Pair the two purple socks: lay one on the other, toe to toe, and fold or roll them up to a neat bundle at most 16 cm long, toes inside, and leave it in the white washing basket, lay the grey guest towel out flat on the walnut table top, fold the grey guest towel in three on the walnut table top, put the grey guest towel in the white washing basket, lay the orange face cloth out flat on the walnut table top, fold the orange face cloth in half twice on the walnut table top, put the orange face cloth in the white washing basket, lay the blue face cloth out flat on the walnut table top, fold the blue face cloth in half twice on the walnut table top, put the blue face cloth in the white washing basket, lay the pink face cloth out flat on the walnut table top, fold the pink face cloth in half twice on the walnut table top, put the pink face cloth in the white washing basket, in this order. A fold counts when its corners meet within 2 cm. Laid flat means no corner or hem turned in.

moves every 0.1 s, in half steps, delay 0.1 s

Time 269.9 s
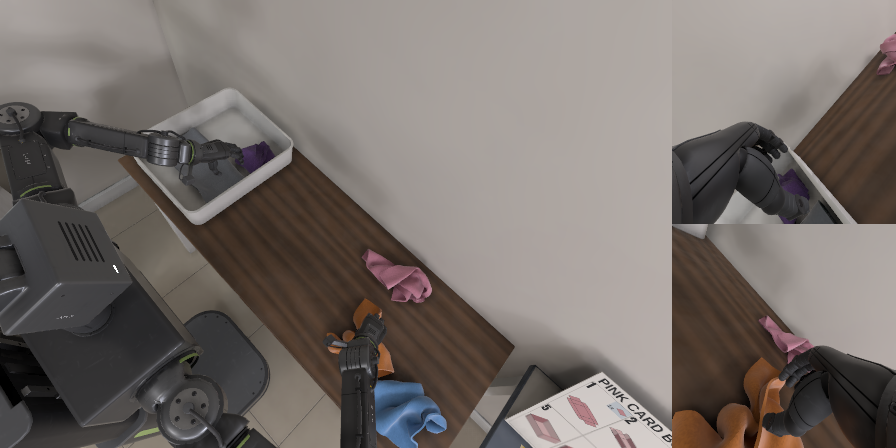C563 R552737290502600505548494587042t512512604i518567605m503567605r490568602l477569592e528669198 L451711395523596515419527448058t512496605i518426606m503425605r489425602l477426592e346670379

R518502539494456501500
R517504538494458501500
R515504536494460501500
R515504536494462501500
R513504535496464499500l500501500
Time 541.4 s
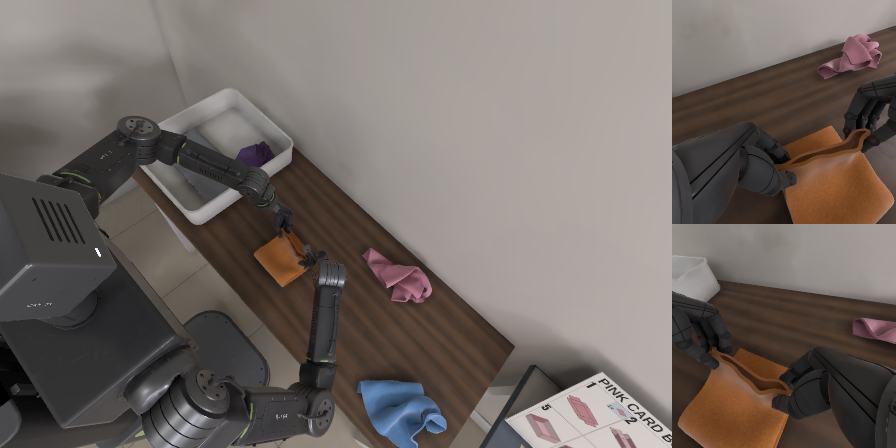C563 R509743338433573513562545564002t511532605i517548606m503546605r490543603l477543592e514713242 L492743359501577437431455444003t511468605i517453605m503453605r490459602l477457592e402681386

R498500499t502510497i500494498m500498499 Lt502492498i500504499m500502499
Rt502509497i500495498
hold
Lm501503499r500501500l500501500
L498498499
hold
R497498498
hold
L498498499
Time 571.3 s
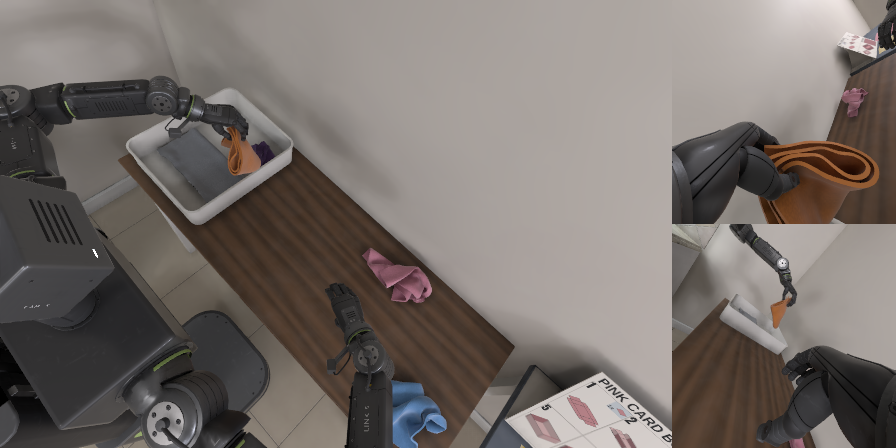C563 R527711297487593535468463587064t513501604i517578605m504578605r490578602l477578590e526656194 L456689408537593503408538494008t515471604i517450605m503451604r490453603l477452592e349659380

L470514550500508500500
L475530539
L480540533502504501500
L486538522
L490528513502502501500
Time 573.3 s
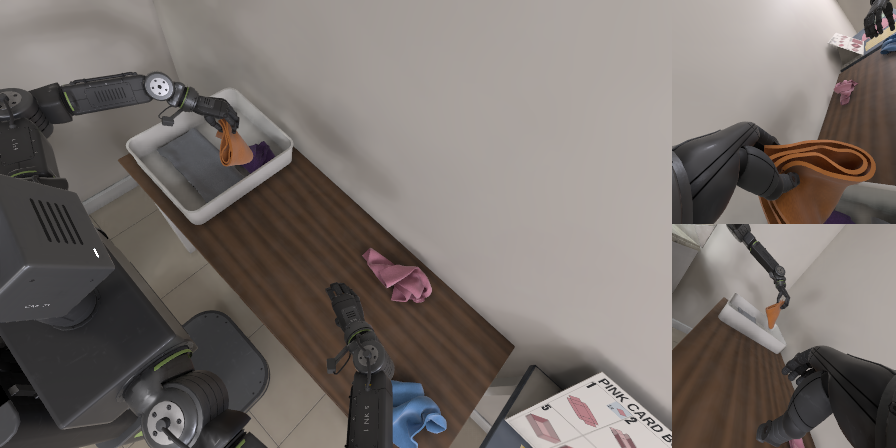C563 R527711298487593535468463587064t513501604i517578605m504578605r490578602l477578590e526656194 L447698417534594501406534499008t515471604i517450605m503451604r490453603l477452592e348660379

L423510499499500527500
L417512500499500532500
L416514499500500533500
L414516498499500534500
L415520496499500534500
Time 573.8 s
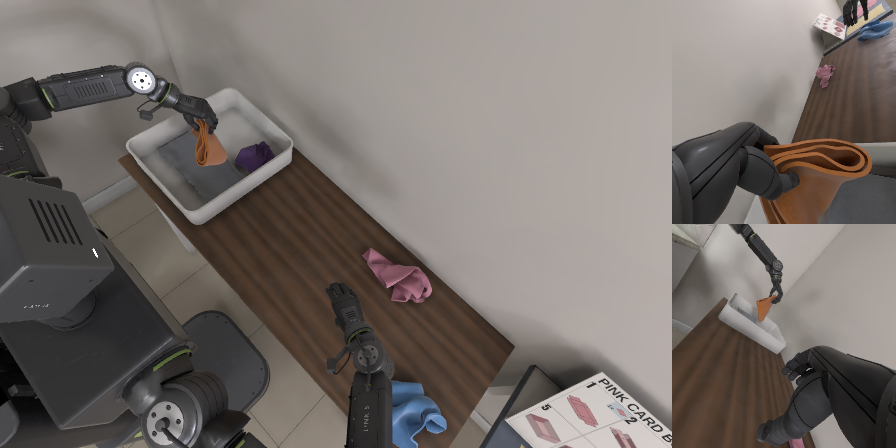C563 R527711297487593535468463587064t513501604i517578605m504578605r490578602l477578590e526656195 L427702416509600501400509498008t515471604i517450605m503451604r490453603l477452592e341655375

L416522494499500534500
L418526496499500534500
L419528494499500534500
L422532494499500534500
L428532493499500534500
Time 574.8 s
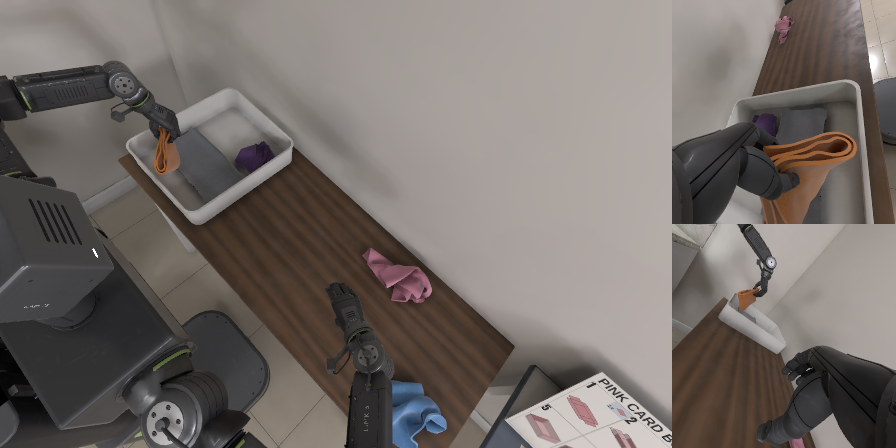C563 R527711297487593535468463587064t513501604i517578605m504578605r490578602l477578590e526655195 L401711415472596500404472498008t514471604i517450604m503451604r490453603l477452592e335650370

hold
hold
hold
hold
hold
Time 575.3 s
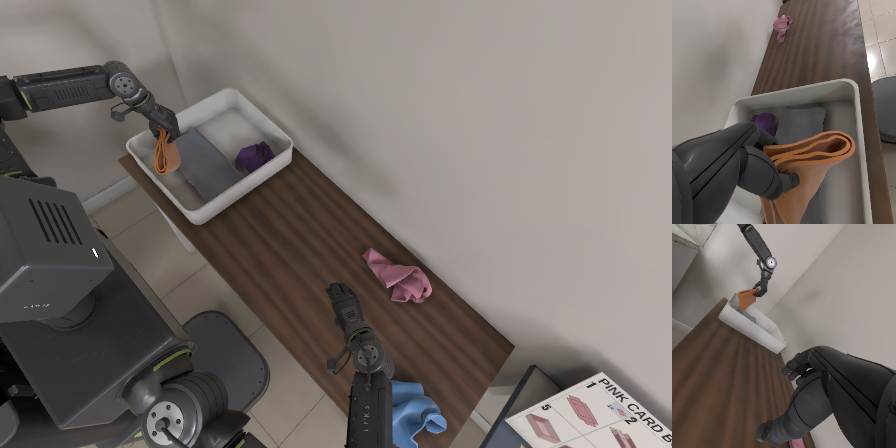C563 R527711298487593535468463587064t513501604i517578605m504578605r490578602l477578590e526655195 L401711415472596500404472498008t514471604i517450604m503451604r490453603l477452592e335650370

hold
hold
hold
hold
hold
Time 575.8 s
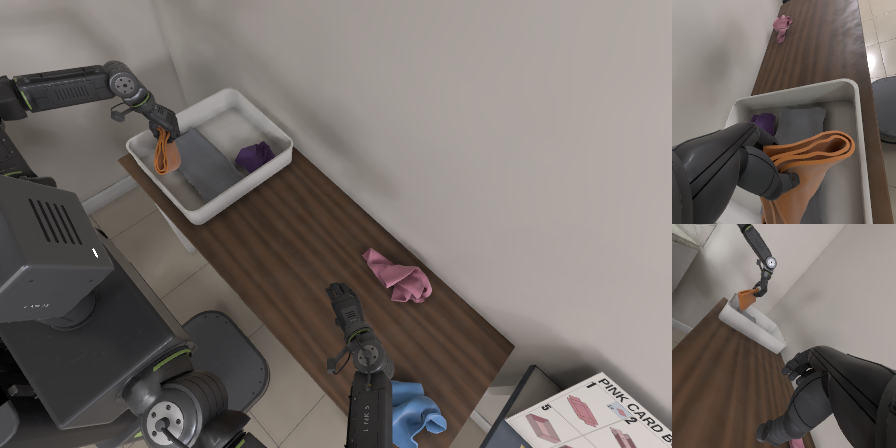C563 R527711298487593535468463587064t513501604i517578605m504578605r490578602l477578590e526655195 L401711415472596500404472498008t514471604i517450604m503451604r490453603l477452592e335650370

hold
hold
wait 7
L504502498
L511508498500500503500
L522518501499498504500
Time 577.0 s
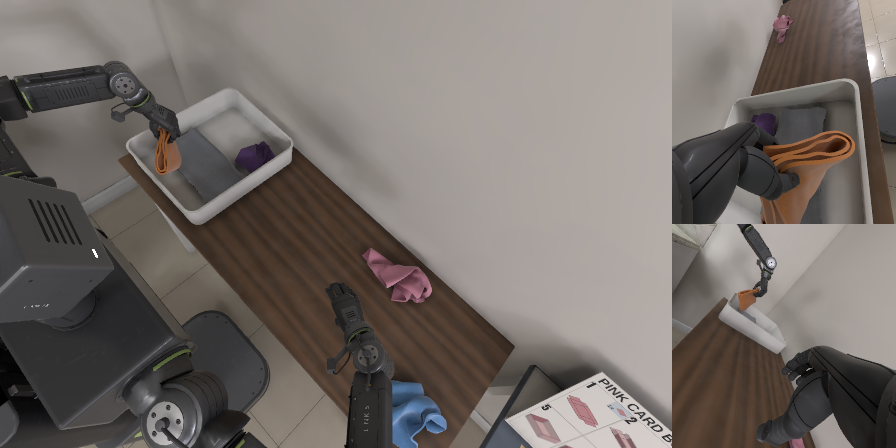C563 R527710297487593535468463587064t513501604i517578605m504578605r490578602l477578590e526655195 L402712415472596500404472499008t514471604i517450604m503451604r490453603l477452592e336651370

L532524501500498507500
L539524502500500510500
L543520500500500510500
L547516501500500510500
L551512499500500510500
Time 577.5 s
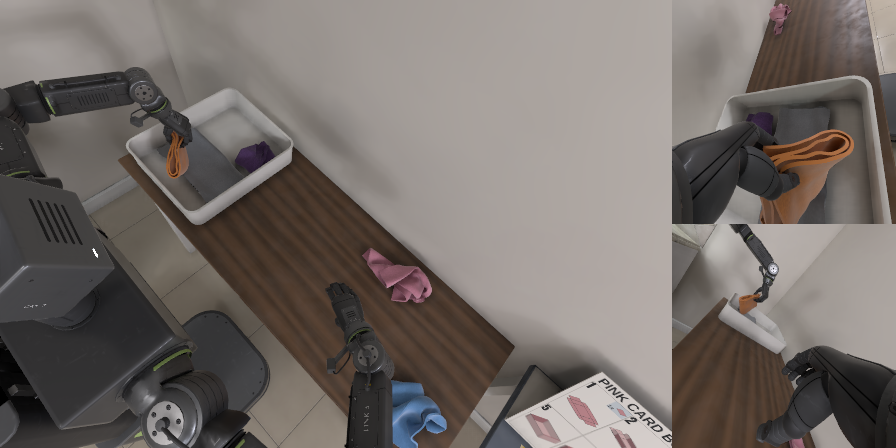C563 R527711298487593535468463587064t513501604i517578605m504578605r490578602l477578590e526655195 L410717416466594499406466498008t514471604i517450604m503451604r490453603l477452592e343658376

L551512499502500511500
L551514499502500511500
L548518499502500511500
L547522498500500510500
L544526498501500508500
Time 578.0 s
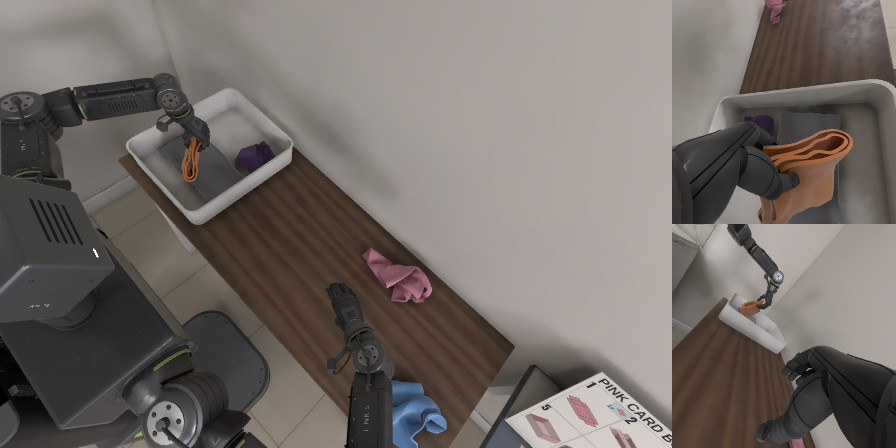C563 R527711298487593535468463587064t513501604i517578605m504578605r490578602l477578590e526656195 L421721416458591499409458498008t514471604i517450604m503451604r490453603l477452592e354665382

L544528498501500508500e550518520
L541532499501502508500e550510520
L538534499501500508500e553508520
L537536498501500508500e548506516
L534538498501500508500e545502514
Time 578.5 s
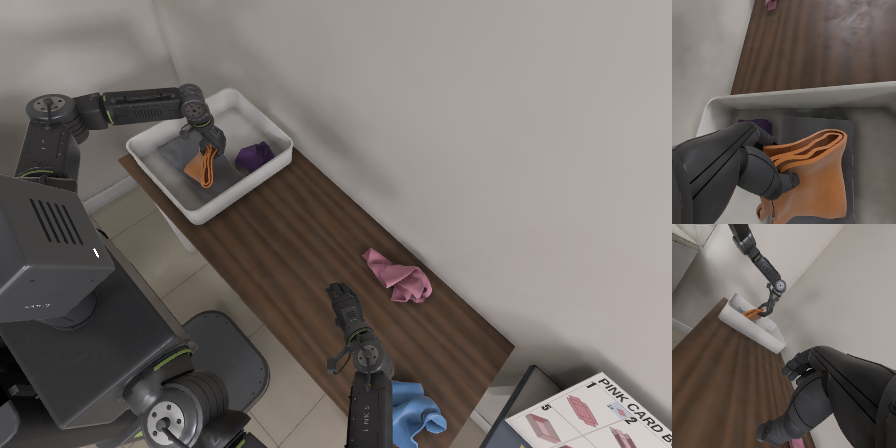C563 R527711297487593535468463587064t513501604i517578605m504578605r490578602l477578590e526656194 L431729416451587499413451498008t514471604i517450604m503451604r490453603l477452592e365669387

L530540500e543504513
L526542499501500506500e543510510
L523544500501500506500
L521546498501500506500
L517548498501500506500
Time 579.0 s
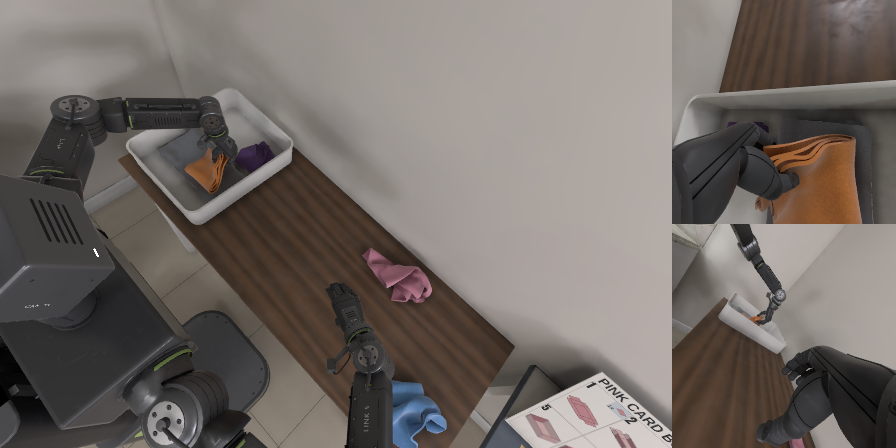C563 R527711297487593535468463587064t513501604i517578605m504578605r490578602l477578590e526655194 L436738416447585499415447498008t514471604i517450604m503451604r490453603l477452592e374671389

L511544498
L507536498500500503500
L504524498
hold
L498506499
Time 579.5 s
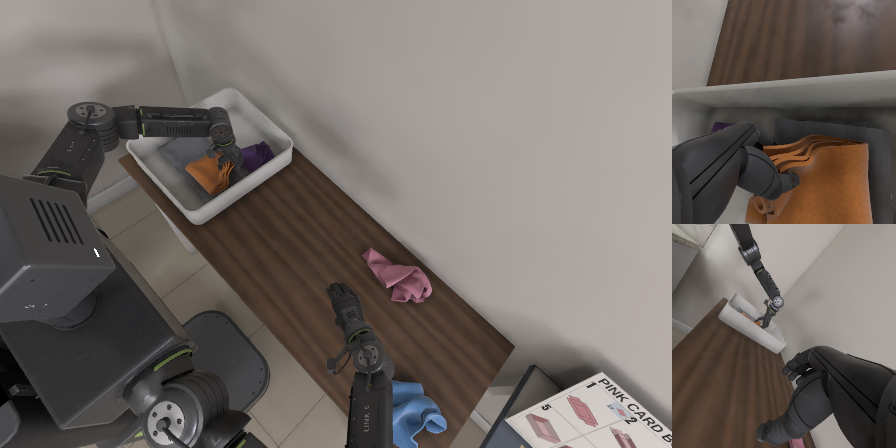C563 R527711297487593535468463587064t513501604i517578605m504578605r490578602l477578590e526655194 L438746416445584499416445498008t514471604i517450604m503451604r490453603l477452592e378674389

hold
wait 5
L496498499
hold
hold
hold
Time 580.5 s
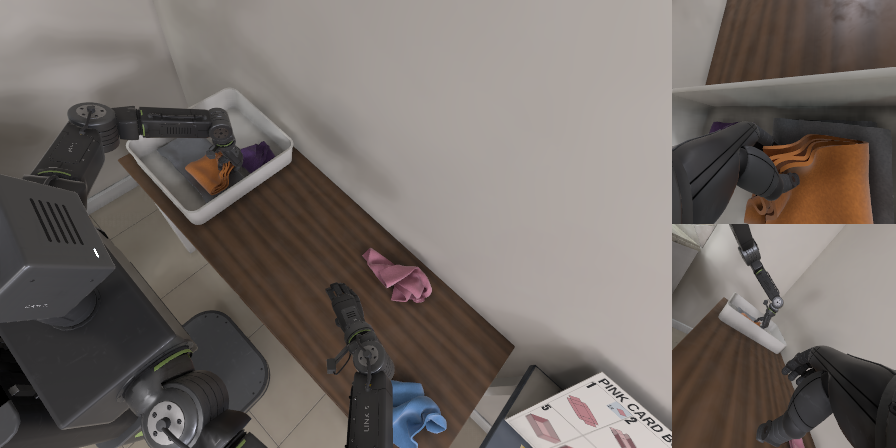C563 R527711297487593535468463587064t513501604i517578605m504578605r490578602l477578590e526655194 L438746416446584499416446498008t514471604i517450605m503451604r490453603l477452592e378675388

hold
Lt499489497i500505499m501501500r500500499l500499500
Lt499498499i501500500m500498500r500496500l500495500
Lt498503500i501497501m500496501r500493500l500494500
L501500498t498504500r500494500l500494500
Lt498503500i500498500m500498500r500496500
Lt499503500i500498500m500498500r500497500l500497500
L500498500t499504500i500497500m500498500r500497500l500497500
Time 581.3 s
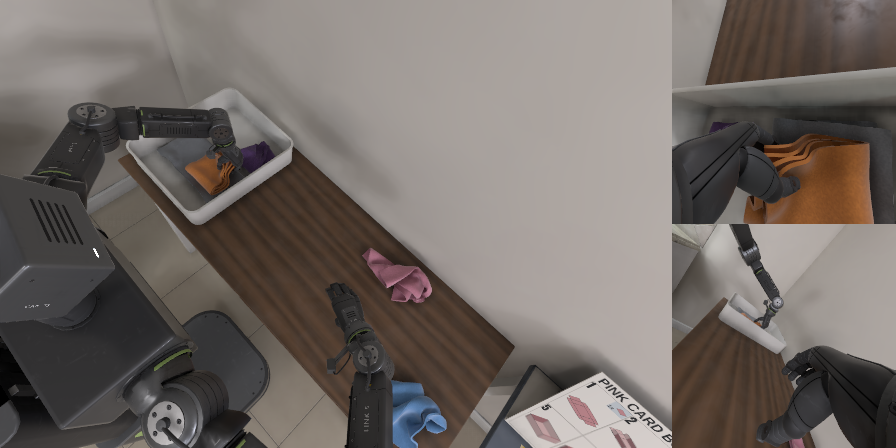C563 R527711297487593535468463587064t513501604i517578605m504578605r490578602l477578590e526655194 L438746416445584499416445498017t513476604i518446606m503446605r490446602l477445592e378675388

L501496498m500498500l500497500
Li500498500m500497500r500497500l500497500
L504496498t500501500i500498500l500497500
L504498498t501502500i500497500m500497500r500497500l500497500
L506496499i500498500
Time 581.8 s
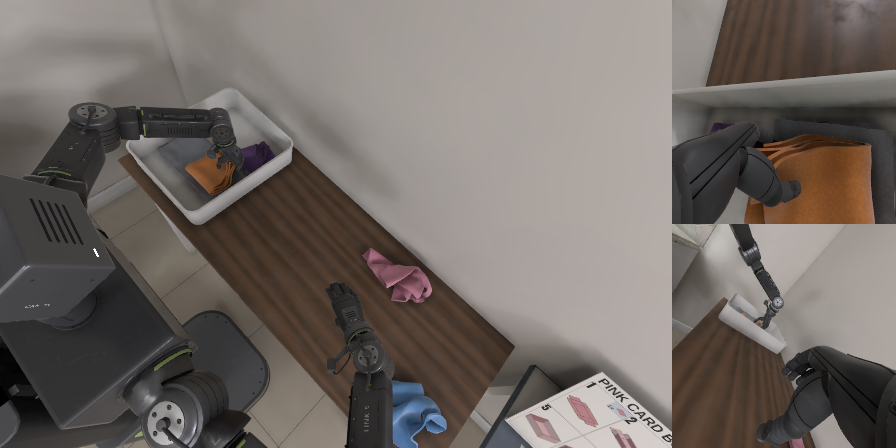C563 R527711297487593535468463587064t513501604i517578605m504578605r490578602l477578590e526655194 L439745416446584499416445498025t512479604i518441606m503442605r490441602l477440592e379675389

L508494499t500503500i500498500m500497500r500498500l500497500
L511492498501500498500r500498500
L515492496500500497500t500502500i500498500m500498500r500498500l500498500
L518490496501500496500t500502500m500498500r500498500l500498500
L520486497499500494500l500499500
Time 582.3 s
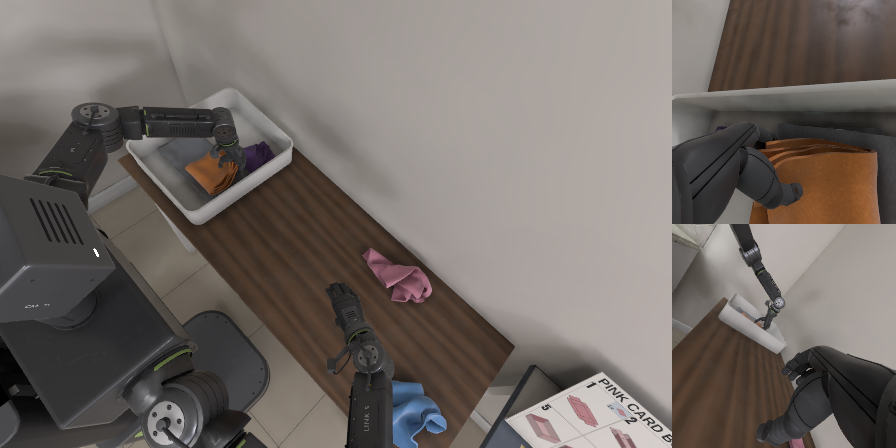C563 R527711297487593535468463587064t513501604i517578605m504578605r490578602l477578590e526655194 L442744416446584499416446498032t512483604i518439606m503438605r490438602l477436592e381675389

L520484497500500493500i500499500l500499500
L520480497500500490500
L520478497501500488500
L520472497501500486500
L517470498500500483500
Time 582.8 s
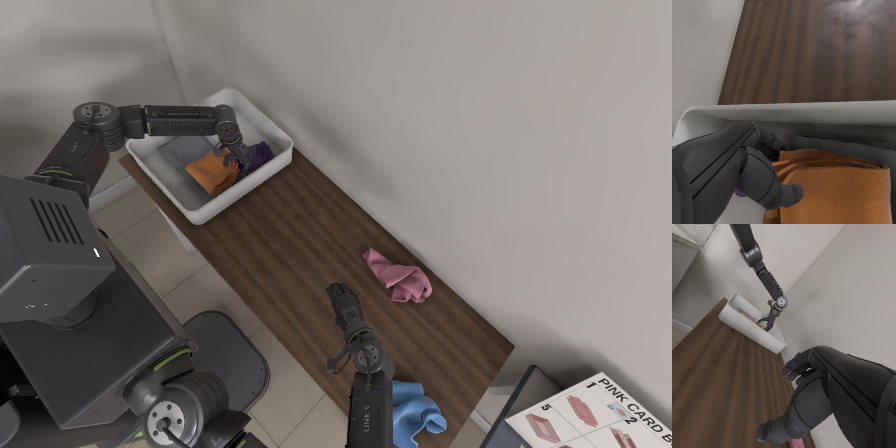C563 R527711297487593535468463587064t513501604i517578605m504578605r490578602l477578590e526655194 L447741416452588499412452498033t512483604i518438606m503438605r490437602l477435592e381674389

L510466497500500480500
L504464498500500477500
L498460499501500476500
L496456499501500473500
L496454499500500470500
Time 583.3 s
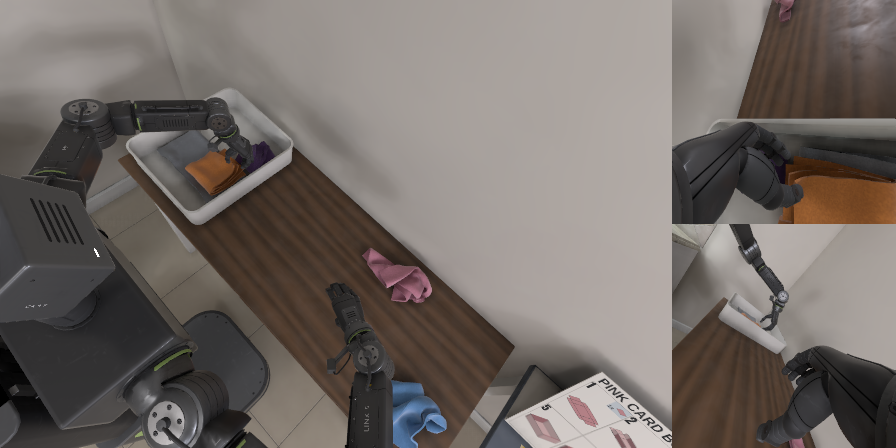C563 R527711297487593535468463587064t513501604i517578605m504578605r490578602l477578590e526655194 L449733415467594500406467498033t512483604i518438606m503438605r490437602l477435592e373671388

L496454499500500470500
L496462499499500474500
L497472498499500482500
L498484499
hold
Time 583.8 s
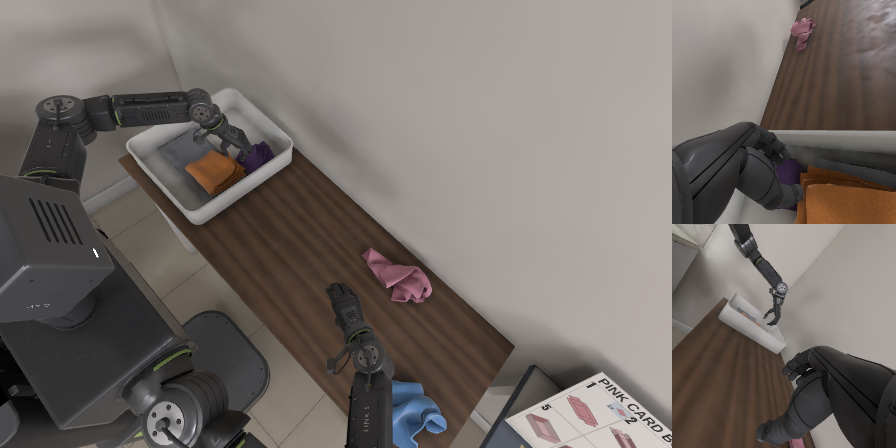C563 R527711297487593535468463587064t513501604i517578605m504578605r490578602l477578590e526655194 L449725415485599500401485498033t512483604i518438606m503438605r490437602l477435592e365669387

L498498499
hold
hold
L490500507500500503500t500501500i500499500m500499500r500499500
L480502517501500506500t500502500i500498500m500498500r500498500l500498500
L463506532500500510500
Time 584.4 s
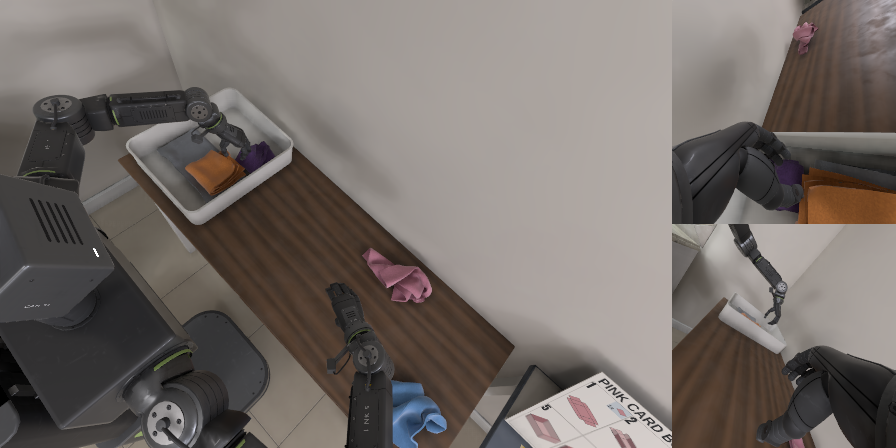C563 R527711297487593535468463587064t513501604i517578605m504578605r490578602l477578590e526655194 L449725416485599500401485498034t512484604i518437606m503437605r490437602l477435592e365669387

L449512544499500514500t500502500i500498500m500498500r500498500l500498500e505494504
L443516549500500517500e505492504
L445520549500500517500t500502500l500499500
L453522542501500516500r500499500
L462526534500500513500
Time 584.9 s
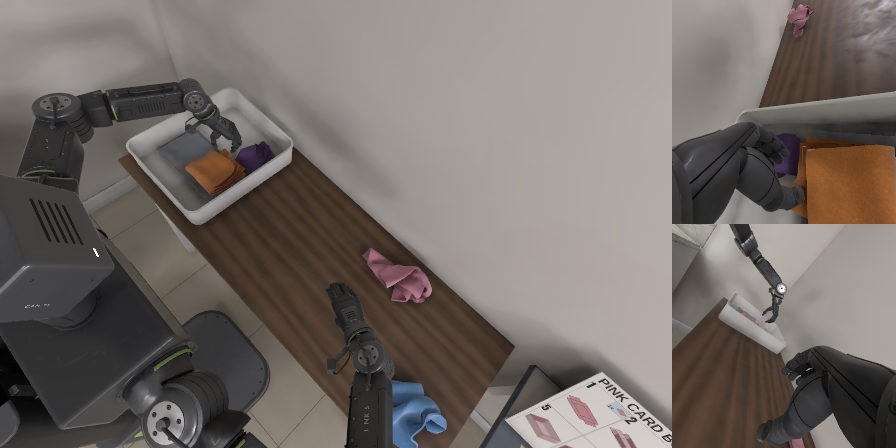C563 R527711297487593535468463587064t513501604i517578605m504578605r490578602l477578590e526656194 L437729427473596499404473498039t512487604i518435606m503435605r490434602l477433592e366668387

L471528525502500511500
L478532516501500508500
L484534511501500508500
L488536506
L493530502502500504500
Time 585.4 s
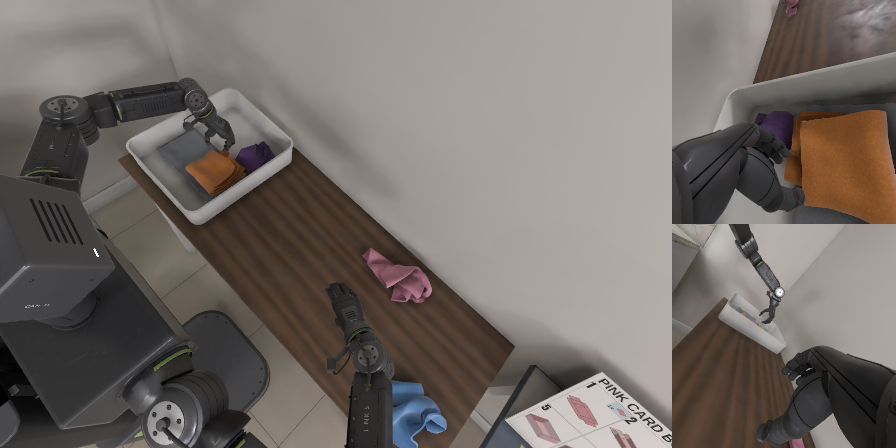C563 R527711297487593535468463587064t513501604i517578605m504578605r490578602l477578590e526656194 L432736431467594499406467498040t512487604i518435606m503435605r490434602l477433592e369671387

L496520499
L497510498
hold
hold
hold
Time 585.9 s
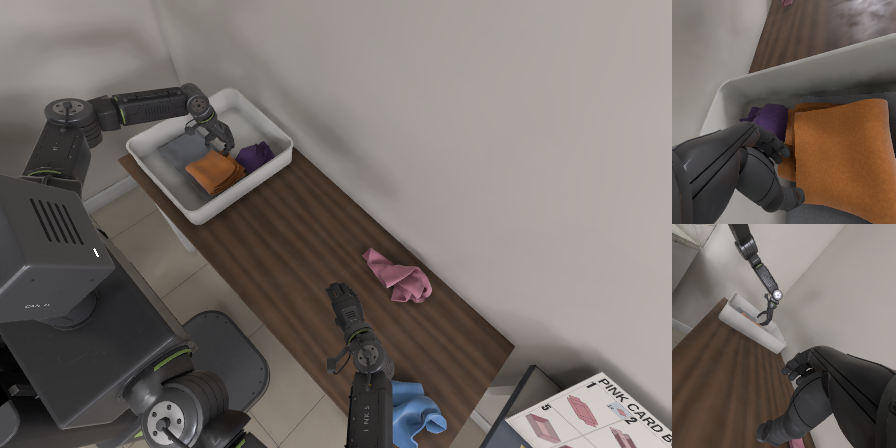C563 R527711297487593535468463587064t513501604i517578605m504578605r490578602l477578590e526656194 L431739431466594500406466498040t512487604i518435606m503435605r490434602l477433592e369672387

L498502499
L500506500i500499500m500499500l500499500
L499510502
L496512502r500499500
L494514505
L491512506
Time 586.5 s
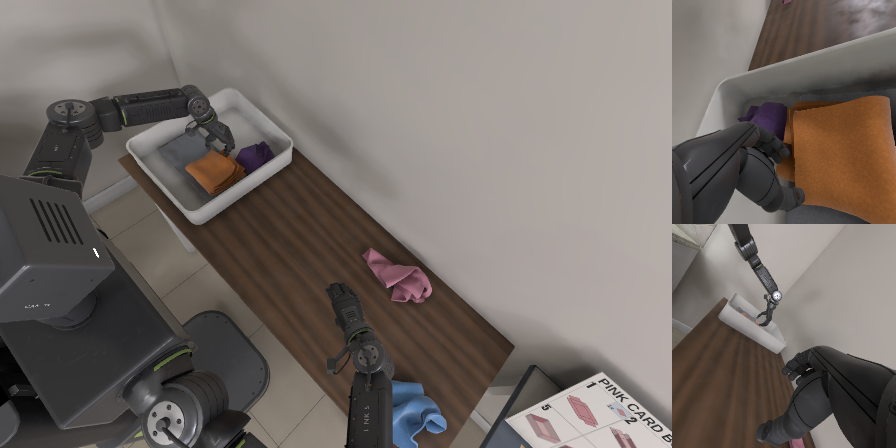C563 R527711297487593535468463587064t513501604i517578605m504578605r490578602l477578590e526656194 L431741432466594500406466498041t512487604i518434606m503434605r490434602l477432592e370673387

L490510507
L488508509t500501500l500499500
L486506509
L486506509i500499500
L486504509
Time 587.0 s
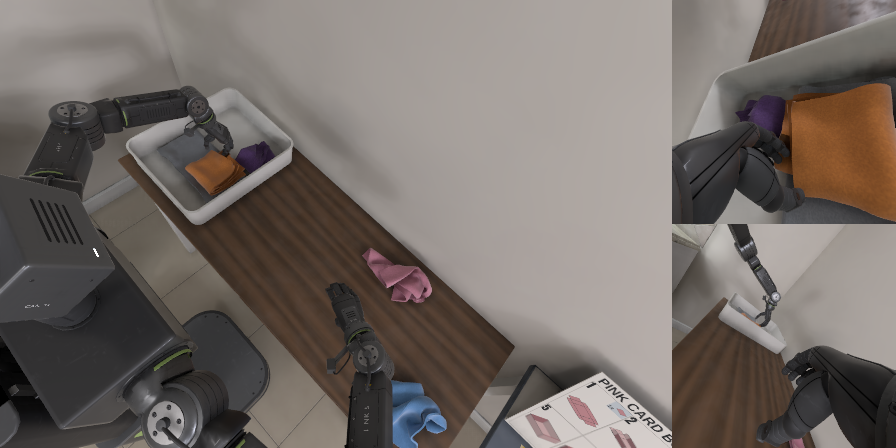C563 R527711297487593535468463587064t513501604i517578605m504578605r490578602l477578590e526656194 L429743434466594500406466498041t512488604i518434606m503434605r490433602l477431592e370673387

L487504510
L487504510
L487504508m500499500r500499500
L489502504
L492500504
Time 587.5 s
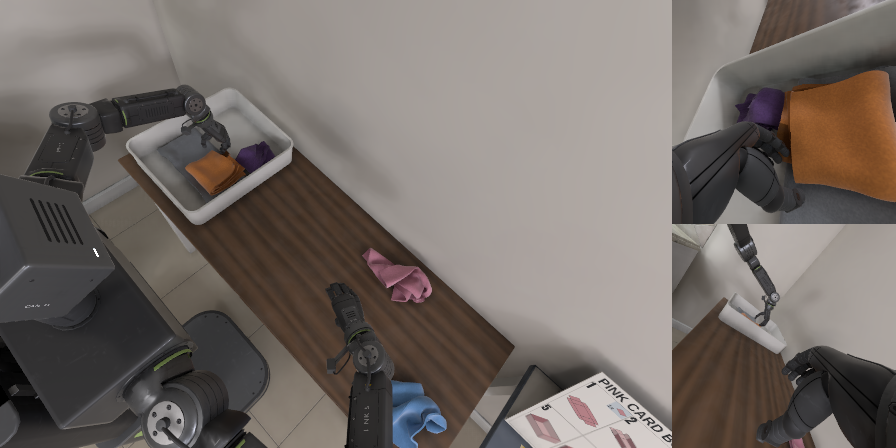C563 R527711297487593535468463587064t513501604i517578605m504578605r490578602l477578590e526656194 L426745436466594500406466498042t512488604i518433606m503433605r489433602l477431592e370674387

hold
hold
hold
L498494499i499500499
L500486497498502499500
L500476497500504497500
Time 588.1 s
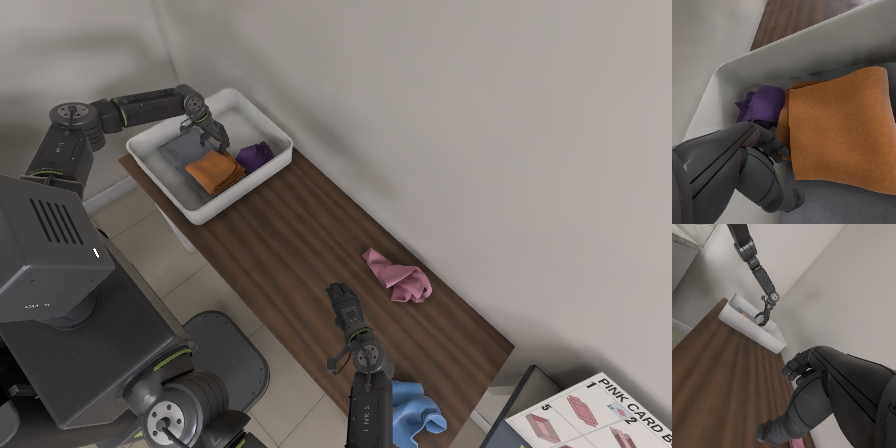C563 R527711297487593535468463587064t513501604i517578605m504578605r490578602l477578590e526656194 L425744437466594500406466498042t512488604i517433605m503433605r489432602l477431592e370674387

L502466494499506494500t501499500m500501500r500502500l500502500
L504464491500510490500t501500500i501501501r500501500l500501500
L508466486500514487500t500497500i501502501m500503500r500503500l500502500
L521470476496518485500t500497500i500501500m500501500r500505500l500505500
L534474465492522481500t500492499i500503499m500502499r500506500l500505500
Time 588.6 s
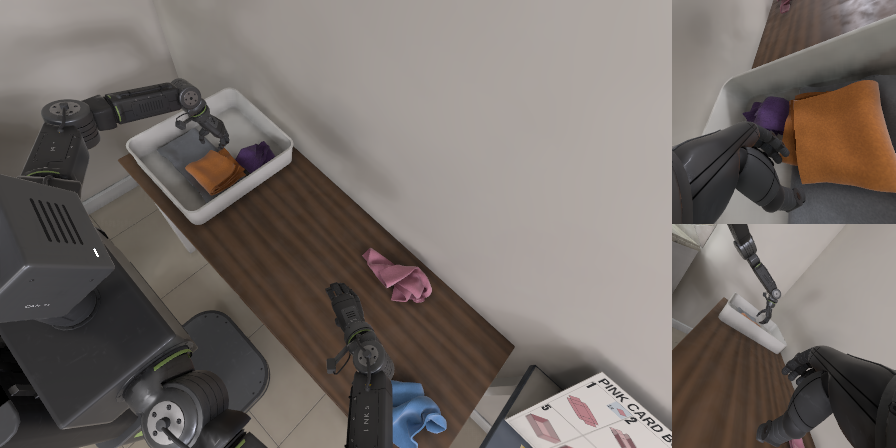C563 R527711297487593535468463587064t513501604i517578605m504578605r490578602l477578590e526656194 L427738435472596502404472505039t513486604i518434606m503435605r489435602l476433592e366672386

L544478455487526480500t500496500i500505500m500505500
L549484452486526482500t500499500i500502500m500501500r500503500l500503500e515504504
L546496452486524485500t500495500i500504500m500502500r500503500l500503500e519506504
L543506457488520486500t500497500i500504500m500504500r500504500l500504500
L536518462488518489500t500497500i500504500
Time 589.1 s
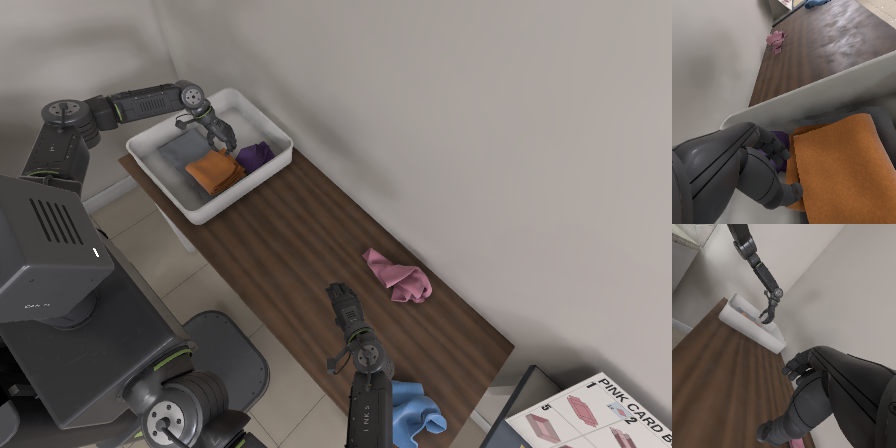C563 R527711297487593535468463587064t513501604i517578605m504578605r490578602l477578590e526656194 L438735425486599497404487526027t513479604i518440605m503439605r490442602l476440592e369673387

L530526467490516490500t500498500i500504500m500505500
L521526476t500497500i500501500m501500500
L514526485497506498500t500492498i500504499m500501499
L509522492498504499500t499500500i500501500m500501500
L506520495t500497499i500503500m500502500r500505500l501505500
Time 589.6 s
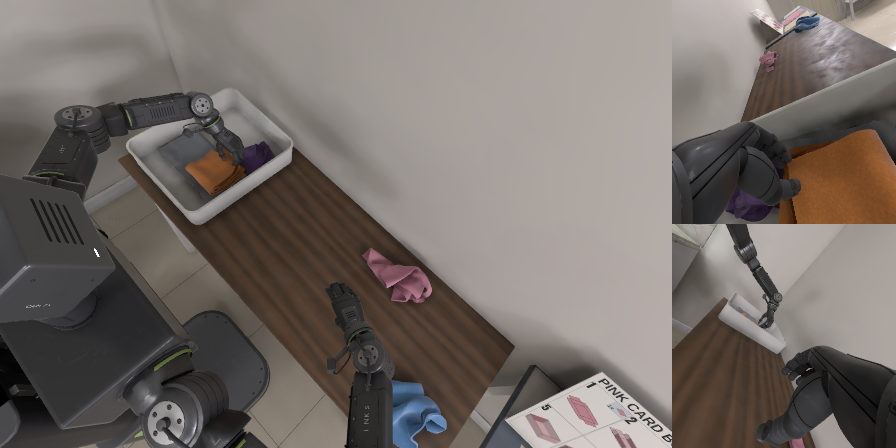C563 R527711297487593535468463587064t513501604i517578605m504578605r490578602l477578590e526656194 L443740420490599493406493534018t513474603i518445605m503443605r490444602l476442592e373677387

L502518497500502500500t500503501i500499500r500500499l501501500
L501516498t500498500i500501500r500503500l500504500
L503512500t500503501i500499500r500497500l500498500
hold
L500502500
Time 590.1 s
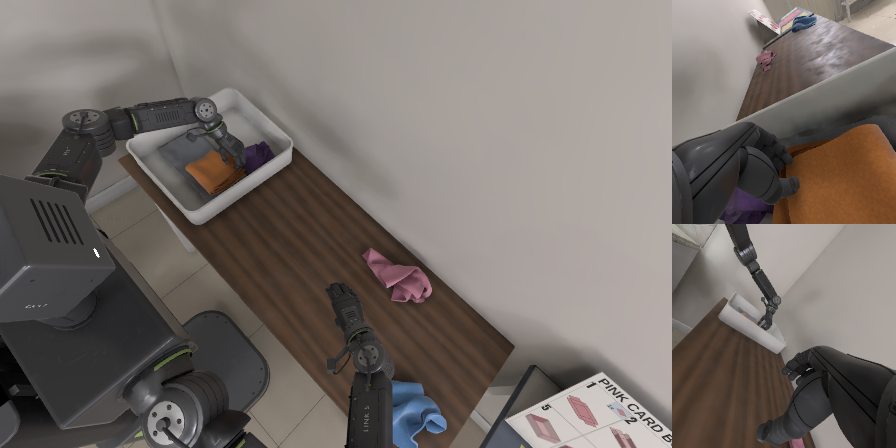C563 R527711297487593535468463587064t513501604i517578605m504578605r490578602l477578590e526656194 L444744420489599493407493535018t513475604i518445605m503444605r490445602l477444592e375679387

L498500499
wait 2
L501500498500502500500
L502500497500504500500i500499500l500499500
L505500496500506500500
L508500496500508500500
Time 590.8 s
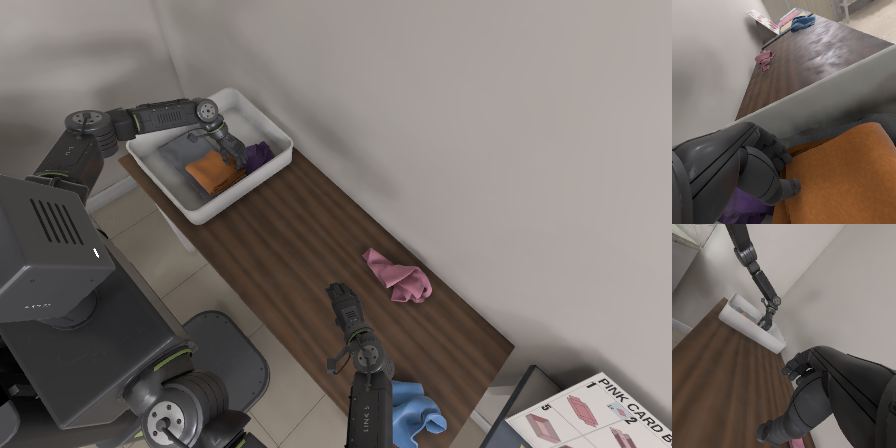C563 R527711297487593535468463587064t513501604i517578605m504578605r490578602l477578590e526656194 L445744420489599493407493537020t513477604i518445605m503444605r490443602l477442592e376679387

L512500497500508500500
L514500495500508500500m500499500
L514500495501508498500
L512500497501510498500
L510500497
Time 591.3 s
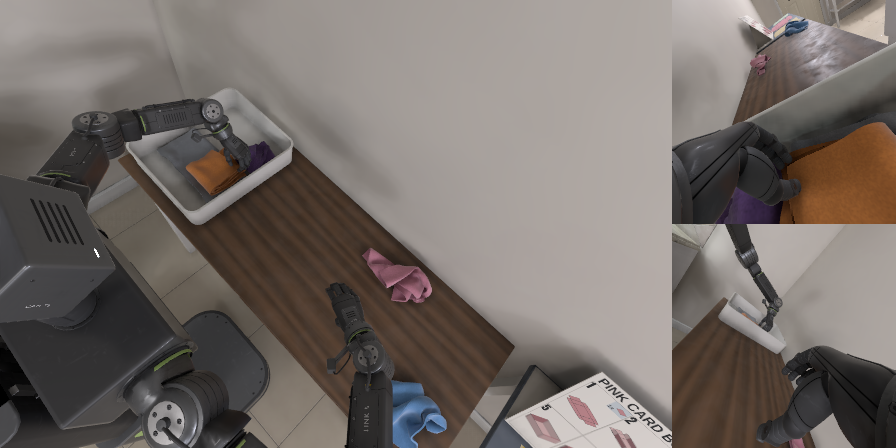C563 R527711297487593535468463587064t513501604i517578605m504578605r490578602l477578590e526656194 L448745419489599494410493544021t513478605i518444605m503443605r490443602l477442592e380680387

L506498499500506500500
hold
hold
hold
L498496499t500501500i500499500r500499500l500499500
L497494498i500498500m500499500r500498500
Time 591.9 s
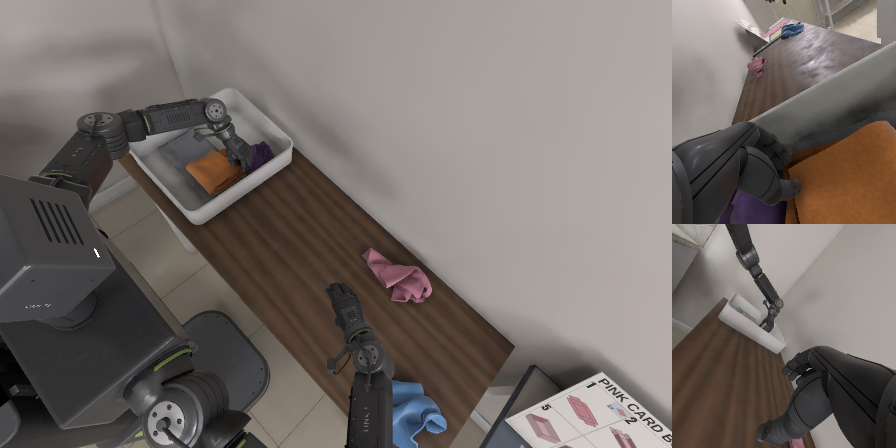C563 R527711297487593535468463587064t513501604i517578605m504578605r490578602l477578590e526656194 L449744419489599494411493545022t513478605i518444605m503443605r489443602l477442592e381680387

L497490498l500499500
L495488496502500501500t500502500i500498500m500498500r500498500l500498500
L495490494506508505500r500499500
L493496490512518507500t500502500r500499500
L494500488516526509500
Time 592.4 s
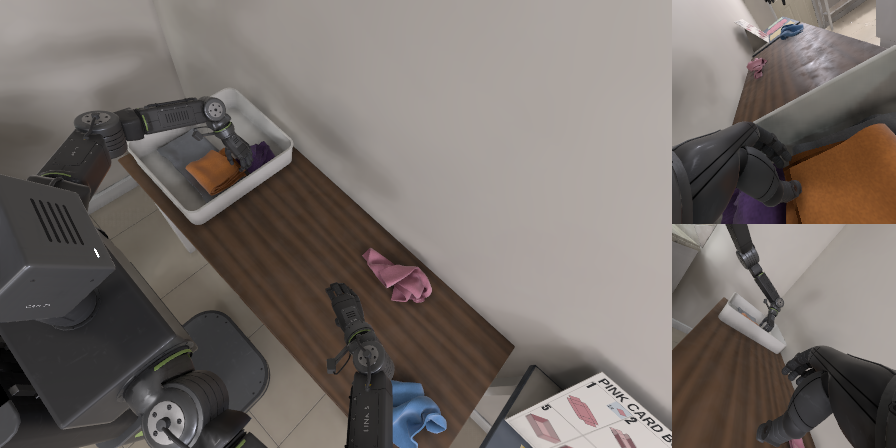C563 R527711297487593535468463587064t513501604i517578605m504578605r490578602l477578590e526656194 L448743419487599498413489549026t512480604i518441605m503441605r489441602l477439592e380679388

L496502489516526509500
L496506492510520507500
L496510495506514505500
L496510495502508504500
L498508496
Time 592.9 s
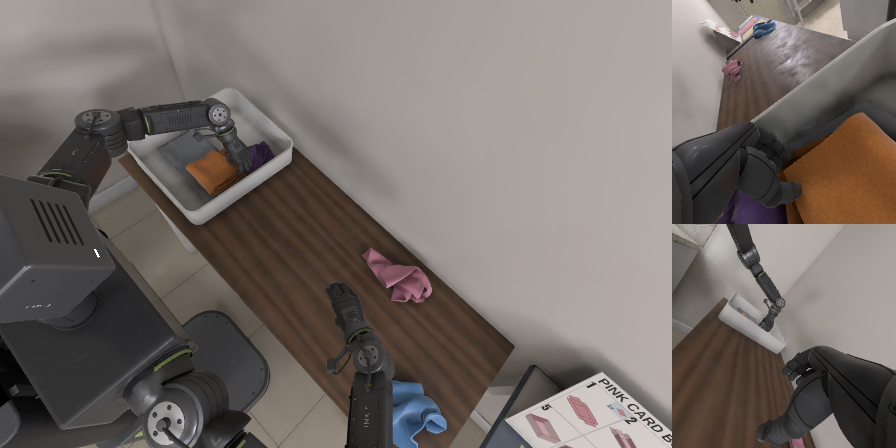C563 R527711297487593535468463587064t513501604i517578605m504578605r490578602l477578590e526656194 L447745417482598508422481560027t512480604i518441605m503441605r489440602l477439592e381679388

hold
hold
L498500499
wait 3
L498498499502500501500t500499500i500501500m500501500r500501500
L498500499503500502500t501495499r500505500l500505500
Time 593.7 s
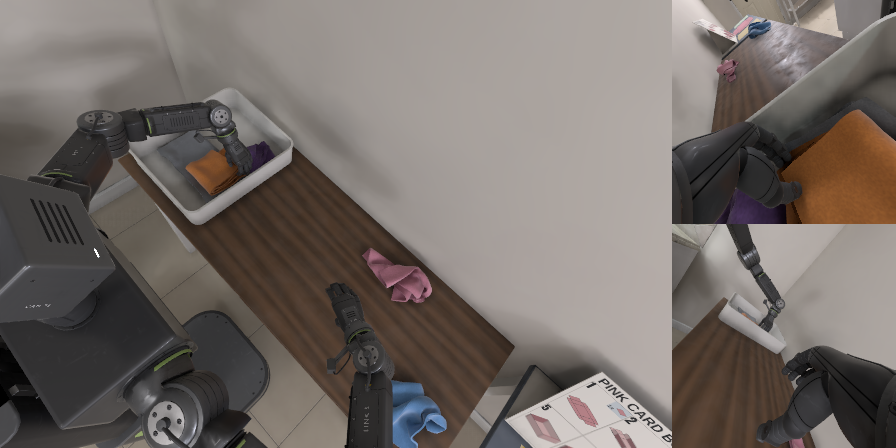C563 R527711297487593535468463587064t513501604i517578605m504578605r490578602l477578590e526656194 L447745417481598508423480560027t512480604i518441605m503441605r489441602l477439592e382679388

L497500500506500505500t501490498i500503500m500502500
L497500500505500506500t501486496i500506499m500503499r500504500
L497500500505500506500t501487497i500506499m500503499l500502500
L496500499504500505500i500505499m500503499r500502500l500502500
L494498501504500505500t500495499i500504499m500503500r500503500l500502500
